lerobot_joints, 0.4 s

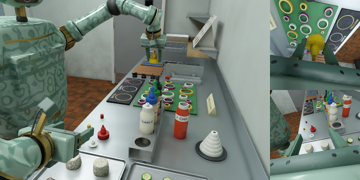R joints 94 80 -98 100 -40 81 -117, 419 -278 1099, 0 95 -30, 100 0 -1, 72. L joints 136 35 -127 91 142 -114 167, 516 305 1148, 3 37 -93, -100 7 0, 46. Torso joints 342. Base. Camera 664 -644 1387, -23 89 -39, 97 26 2
{"right_j1.pos": 94.0, "right_j2.pos": 80.5, "right_j3.pos": -97.6, "right_j4.pos": 100.1, "right_j5.pos": -40.5, "right_j6.pos": 80.6, "right_j7.pos": -116.5, "right_grip.pos": 66, "left_j1.pos": 135.9, "left_j2.pos": 35.2, "left_j3.pos": -126.7, "left_j4.pos": 90.9, "left_j5.pos": 142.2, "left_j6.pos": -114.3, "left_j7.pos": 167.2, "left_grip.pos": 42, "t1.pos": 342.0, "forward.pos": 0.0, "left.pos": 0.0, "turn_left.pos": 0.0}

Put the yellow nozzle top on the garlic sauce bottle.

{"right_j1.pos": 94.0, "right_j2.pos": 80.5, "right_j3.pos": -97.5, "right_j4.pos": 100.3, "right_j5.pos": -40.5, "right_j6.pos": 80.4, "right_j7.pos": -116.3, "right_grip.pos": 66, "left_j1.pos": 135.9, "left_j2.pos": 35.4, "left_j3.pos": -126.7, "left_j4.pos": 91.0, "left_j5.pos": 142.1, "left_j6.pos": -114.3, "left_j7.pos": 167.1, "left_grip.pos": 34, "t1.pos": 342.0, "forward.pos": -1.5, "left.pos": -36.8, "turn_left.pos": 0.0}
